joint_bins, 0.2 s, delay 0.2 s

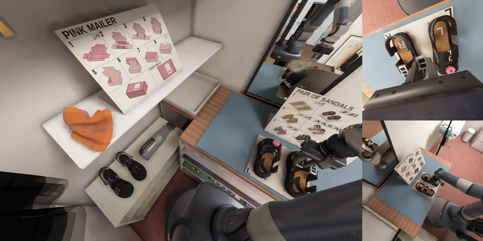R joints 20 26 94 0 60 -18, 442 -141 169, 0 -1 -100, 3 100 -1, 23. Torso joints 511. Base. Camera 1 195 707, 49 34 -80, 58 -82 0

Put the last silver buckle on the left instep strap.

116 133 129 128 122 140 1 128 128 128 128
